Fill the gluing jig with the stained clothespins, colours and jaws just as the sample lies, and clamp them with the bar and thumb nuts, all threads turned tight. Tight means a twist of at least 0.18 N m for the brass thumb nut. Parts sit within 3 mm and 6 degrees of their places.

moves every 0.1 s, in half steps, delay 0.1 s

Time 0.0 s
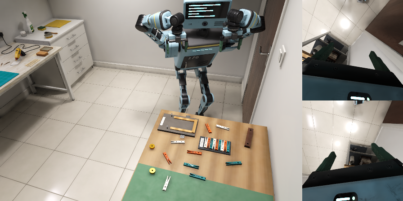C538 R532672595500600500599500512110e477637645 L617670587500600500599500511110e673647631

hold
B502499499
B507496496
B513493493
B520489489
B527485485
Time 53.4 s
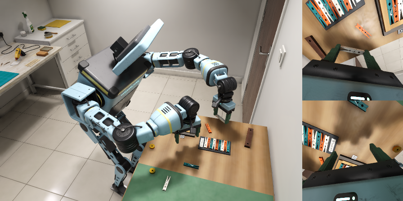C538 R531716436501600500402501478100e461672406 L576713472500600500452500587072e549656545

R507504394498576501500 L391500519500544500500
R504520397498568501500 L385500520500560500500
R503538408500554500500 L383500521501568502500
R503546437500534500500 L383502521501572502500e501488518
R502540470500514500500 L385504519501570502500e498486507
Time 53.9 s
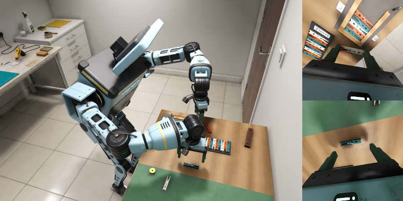C538 R533722411500600500406500533100e456675402 L545713477501600500504500600072e551652555

R502524491 L393518518501554502500
R500510500498500501500 L405538517501534502500
L437546512501516502500
L472540504
L492528500
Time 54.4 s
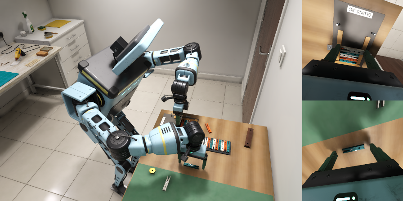C538 R533725411500600500406500535100e456677402 L525721481500600500532500595072e551655553

R500500500
hold
hold
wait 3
R501504504502498499486 L502504499502500499500
R502506508 L503510497501502498500
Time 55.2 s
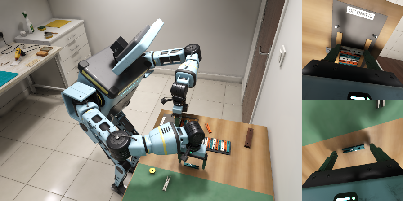C538 R533726411500600500406500534099e456677402 L525723481500600500532500595072e551656552

R502510506 L503512497
R499512502 L502512499
R498512501 L500510500
R500508500 L502508499
L506506498
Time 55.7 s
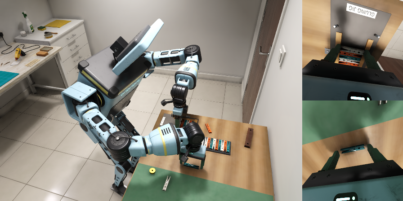C538 R533728412501600500406500534086e456678402 L525726480501600500533500595072e551657552

R500502500 L508504498
L506502498
L502504499
hold
L502502499
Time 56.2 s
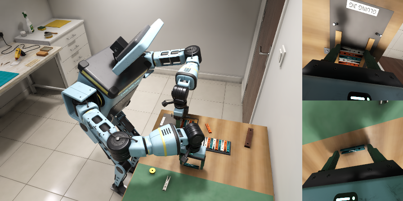C538 R533729412501600500406500534086e456678402 L526727480501600500533500595072e552658552

hold
R500500500500498500482 L502502499500500500510
L502502499500500500508
hold
hold
hold
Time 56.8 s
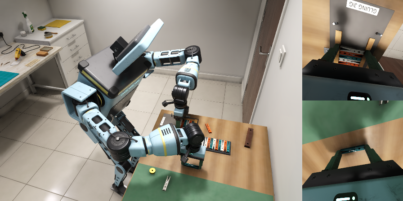C538 R533729412501600500406500533072e456678402 L527727480500600500533500595080e552658552

R502500499500502500494
hold
R500500500
hold
R500494500 L500492500502498499500
R500482500 L502474499
R501462502500498500500 L525456493500488500500e495474505
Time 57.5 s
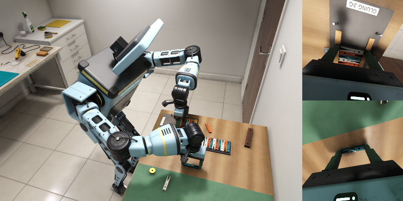C538 R533728412501600500406500534072e456678402 L527725480500600501532499595080e551657552

R498442507 L562448482500474500500e496476509
R496436524500484500500 L594456473500458500500e496484499
R493450550500458500500 L615476467500448500500
R491466571500434500500 L626492466499442498500
R488484581501416502500 L627502466499440498500
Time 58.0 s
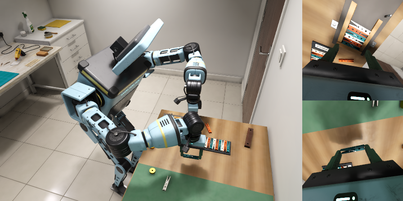C538 R532715417501600500402501519072e457672402 L545715474500600501504499600080e550653551

R487492579500412500500 L620502468499448498500
R487496572502416499500 L606502470499460498500
R489498570502418499500 L592500474499470498500
R488500574502414499500 L571500480499482498500
R486500581500410500500 L550500486
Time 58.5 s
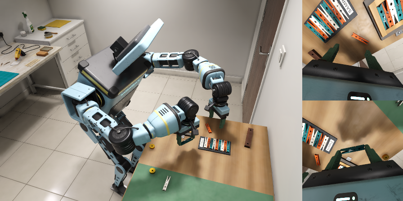C538 R528712440500600500422501437072e461672406 L577715466499600501459499591080e546660535

R486500583500420500500 L526502490
R486498583502436499500e524494524 L507502496499500498500
R486500583502464499500 L500500500
R487500585500486500500
R487504585
